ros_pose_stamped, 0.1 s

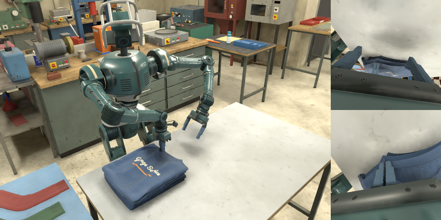R 321 12 853, 1 1 -100, 100 0 1, 3. L 337 209 881, 0 -61 -79, 100 0 0, 110. Base. Camera 1274 -654 1724, -71 52 -48, 61 79 -4
right_pose: {position: {x: 0.3207, y: 0.0115, z: 0.8535}, orientation: {x: 0.709, y: 0.705, z: 0.006, w: 0.002}}
right_gripper: {position: 0.0029}
left_pose: {position: {x: 0.3369, y: 0.2089, z: 0.8806}, orientation: {x: 0.670, y: 0.669, z: -0.227, w: 0.230}}
left_gripper: {position: 0.1100}
base: {forward: 0.0000, left: 0.0000, turn_left: 0.000}

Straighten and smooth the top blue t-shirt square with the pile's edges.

right_pose: {position: {x: 0.3209, y: 0.0115, z: 0.8515}, orientation: {x: 0.708, y: 0.706, z: 0.005, w: 0.001}}
right_gripper: {position: 0.0005}
left_pose: {position: {x: 0.3372, y: 0.2090, z: 0.8805}, orientation: {x: 0.670, y: 0.669, z: -0.228, w: 0.229}}
